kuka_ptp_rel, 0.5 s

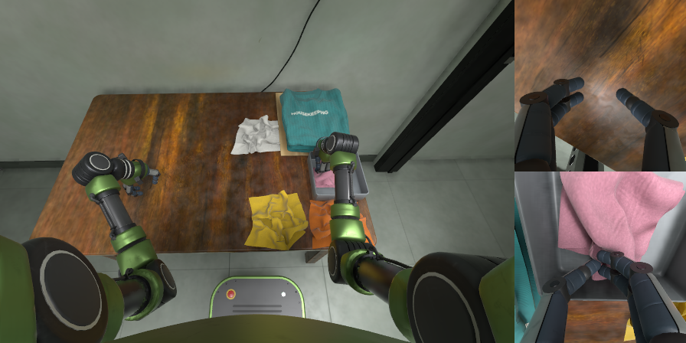R joints 5 11 88 12 -65 160, 586 -252 38, -7 -2 -100, -97 -22 7, 0, tips 0 -8 146, 12 4 147, -12 3 147. L joints 33 4 105 39 -97 100, 479 403 92, 8 9 -99, 60 -80 -2, 44, tips 0 31 146, 12 -30 147, -12 -30 147. Torso joints 620. Base. Head 0 60. Camera 100 0 859, 50 0 -87, 0 -100 0

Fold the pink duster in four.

R: PTP_REL {A1 0.02, A2 -0.06, A3 2.29, A4 -0.47, A5 -1.04, A6 0.11}
R: GRIP(0.5)
L: GRIP(43.8)
